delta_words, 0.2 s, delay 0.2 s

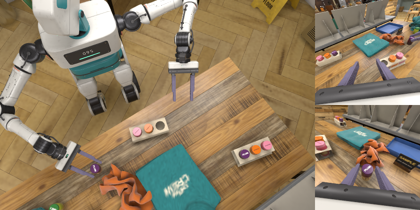R -300 1155 61, 74 57 -35, -43 0 -90, 60. L 112 1021 366, 2 57 -82, -100 0 -3, 67. Base. Camera 1220, 0 95 31, 100 0 0

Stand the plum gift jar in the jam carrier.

R right 0 tipaway 0 close 27 L right 0 B500500500
